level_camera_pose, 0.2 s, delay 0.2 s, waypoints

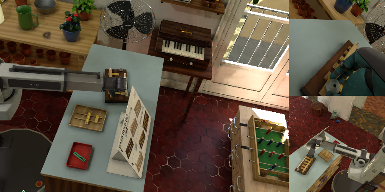R 8 1505 1293, 0 100 0, -27 0 96, 21, tips 15 29 122, 24 64 123, 6 65 123, -8 28 64, -17 31 56. Base. Camera 1584, 11 75 65, 99 -14 0
R502876573500600500473500596021t500500500i500500500m500500500r500500500l500500500 B500500500

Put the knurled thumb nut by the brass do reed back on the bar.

R502878573500600500473500596007t501511497i499494498m500493498r500500499
